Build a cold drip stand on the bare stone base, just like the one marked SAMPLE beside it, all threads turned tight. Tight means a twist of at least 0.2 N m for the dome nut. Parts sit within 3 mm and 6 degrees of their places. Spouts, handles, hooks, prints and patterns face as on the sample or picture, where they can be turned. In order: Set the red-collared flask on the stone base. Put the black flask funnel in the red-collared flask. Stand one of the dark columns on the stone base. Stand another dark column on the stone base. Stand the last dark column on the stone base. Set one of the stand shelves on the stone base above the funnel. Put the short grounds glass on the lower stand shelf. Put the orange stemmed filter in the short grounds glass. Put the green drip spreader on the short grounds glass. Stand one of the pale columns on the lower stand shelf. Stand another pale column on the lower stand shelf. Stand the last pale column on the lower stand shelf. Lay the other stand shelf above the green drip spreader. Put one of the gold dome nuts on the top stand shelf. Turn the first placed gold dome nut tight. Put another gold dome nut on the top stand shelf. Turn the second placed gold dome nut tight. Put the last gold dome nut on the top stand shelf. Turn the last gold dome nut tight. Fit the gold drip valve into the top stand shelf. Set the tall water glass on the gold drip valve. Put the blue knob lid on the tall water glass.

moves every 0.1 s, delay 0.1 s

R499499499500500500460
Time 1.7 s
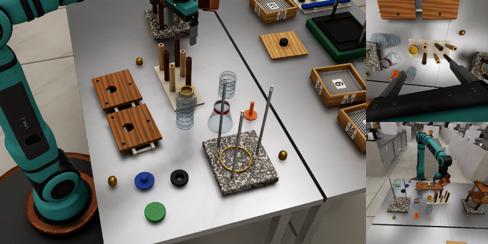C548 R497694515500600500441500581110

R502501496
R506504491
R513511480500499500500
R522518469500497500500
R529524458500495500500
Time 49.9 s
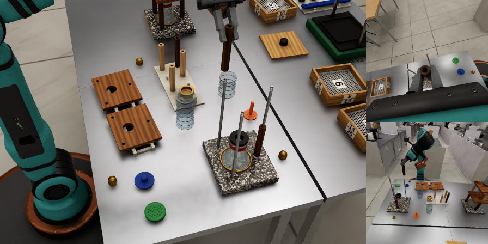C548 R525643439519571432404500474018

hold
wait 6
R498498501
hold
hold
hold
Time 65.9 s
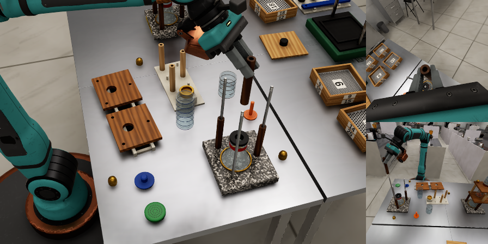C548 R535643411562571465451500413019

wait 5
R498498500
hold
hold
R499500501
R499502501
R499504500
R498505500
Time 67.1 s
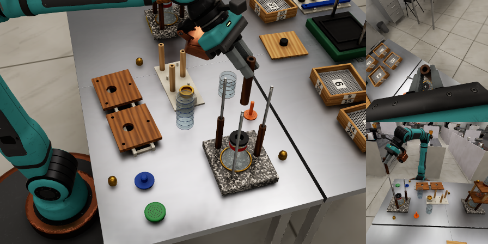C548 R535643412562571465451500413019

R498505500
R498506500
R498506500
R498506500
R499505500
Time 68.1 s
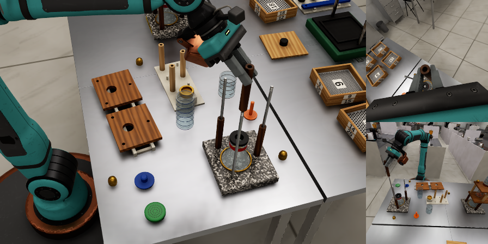C548 R535649412562571465451500413019

R498506500
R499505500
R499504500
hold
hold
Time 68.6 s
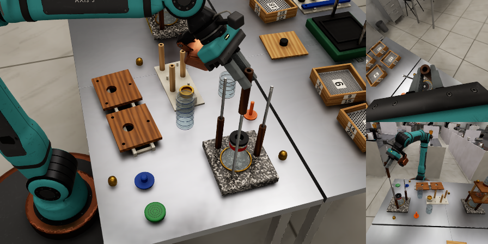C548 R535651412562571465451500413019

hold
hold
R498506499
R498515499
R498531500
R499544500
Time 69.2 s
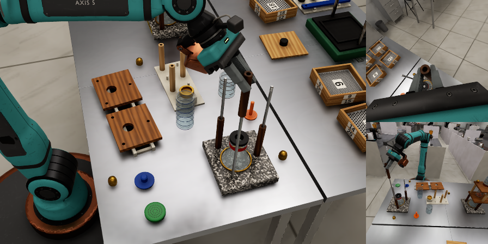C548 R535655412562571465451500413019

R499554500
R499559500
R499562500
R498563500
R498563500
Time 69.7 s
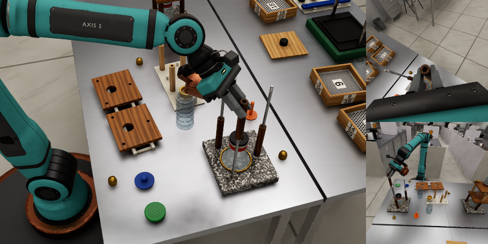C548 R535677412562571465451500413019

R498563500
R499563500
R499562500
R499558500
R498552500
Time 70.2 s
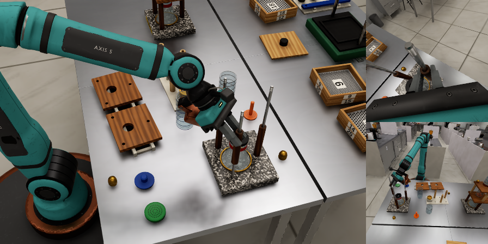C548 R535704412562571465451500413019

R498542500
R498532500
R499522500
R499514500
R499508500
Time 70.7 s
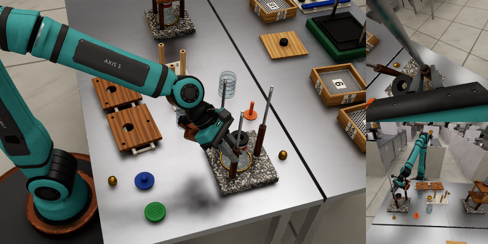C548 R535719412562571465451500413019

hold
hold
hold
R499499500500500500515
hold
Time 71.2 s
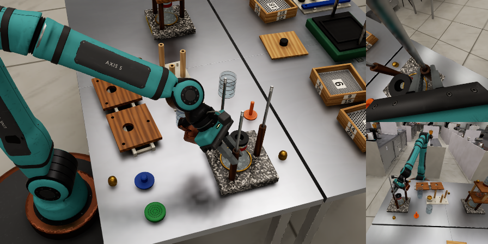C548 R535721412562571465451500413019

hold
hold
R499495500
R499487500
R499473500
R499457500
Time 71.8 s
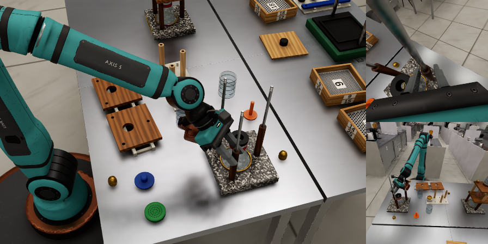C548 R535719412562571465451500413034

R499443500500500500540
R499433500500500500540
R499428500500500500533
R499426500
R498426500501503500500
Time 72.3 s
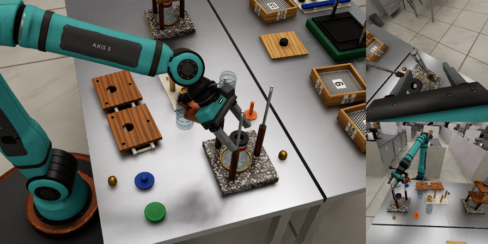C548 R535695412561571465451500413079

R496428501501507501500
R491436503502512502500
R485451507503517504500
R479469512503521504500
R475485515504524505500
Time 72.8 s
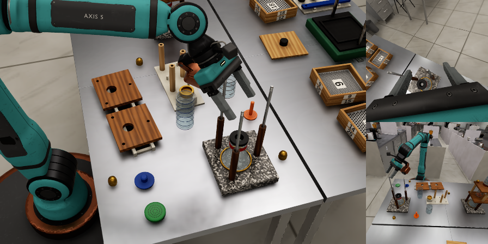C548 R532670413554574460440500420079

R473496517504524505500
R473504518505525505500
R473509518505524504500
R474512518506525504500
R474513519506524504500
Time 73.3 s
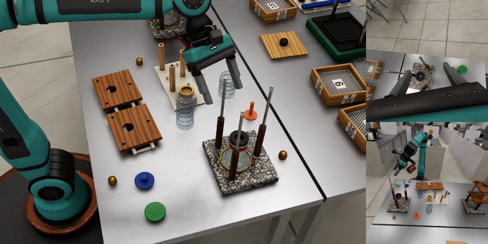C548 R522669421533580450416500445079

R474513519507524503500
R473513519507524503500
R473512519507525502500
R473512520507525502500
R474512520507524502500
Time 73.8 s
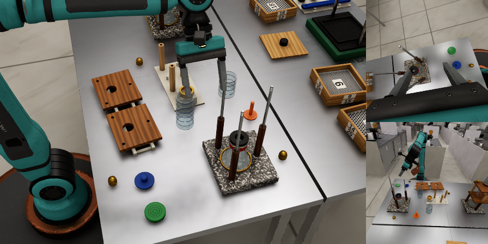C548 R511674428513585449403501477079

R474512521507524501500
R474512520507524501500
R475512521507524500500
R475512521508524500500
R475512521508524499500
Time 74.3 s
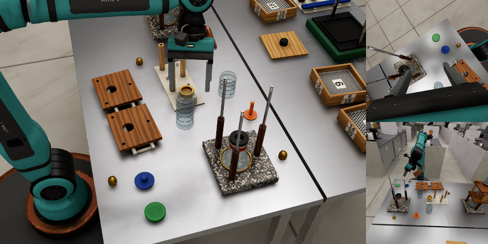C548 R501680437496590457401501511079

R475512521507524499500
R475512521507524498500
R476512522507524498500
R476511522507524497500
R477511522506524496500
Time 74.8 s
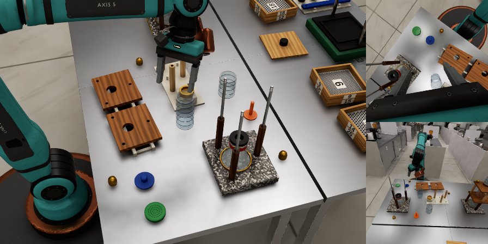C548 R492685446485594469410500544079

R477511521506524496500
R477512521506524496500
R477511521506524496500
R477511521506524495500
R477511522505524495500
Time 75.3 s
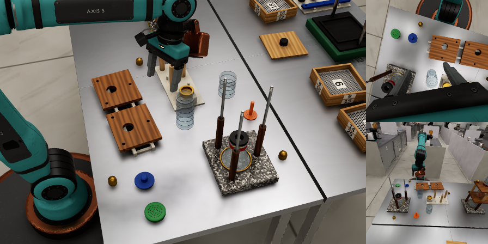C548 R482690455482597482430500572079

R477512522505524494500
R472515526504523494500
R465519532503521495500
R458522538502515496500
R453525542502509498500
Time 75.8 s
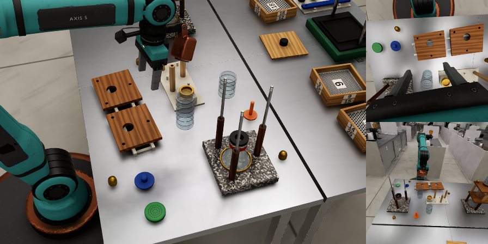C548 R471697466486599493457501590079

R450526544
R449527545
R449530544
R451534542
R457542536
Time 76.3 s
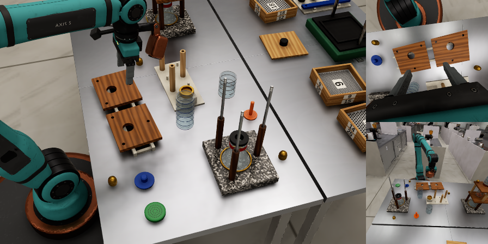C548 R454707482488599494462501593079

R466551529
R477556519
R487555511
R494546504
R498534501
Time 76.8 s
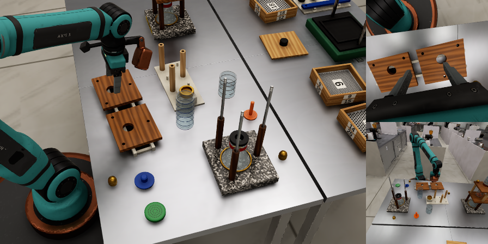C548 R440729494487599494462500592079

R499521500
hold
hold
R499500499
hold
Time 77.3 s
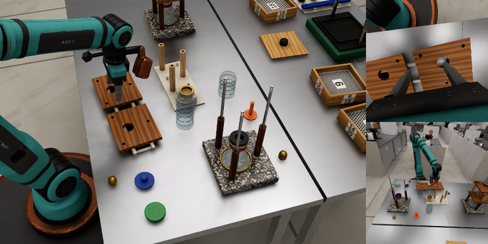C548 R440736494487599495462500592079

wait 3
R500506500
R500513499
R500521499
R500524499
R499522499
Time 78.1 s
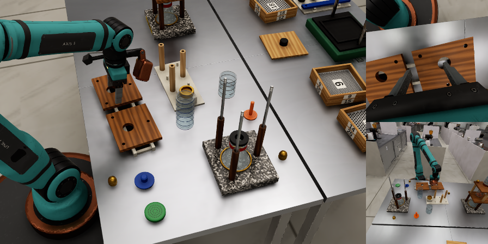C548 R440740494487599495462500592079

R499517499
R499509500
hold
hold
hold
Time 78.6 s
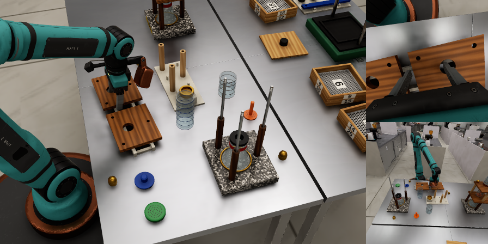C548 R440747494487599495462500592079

hold
R500499499499499500471
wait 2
R499500499
R499495499
R499488499
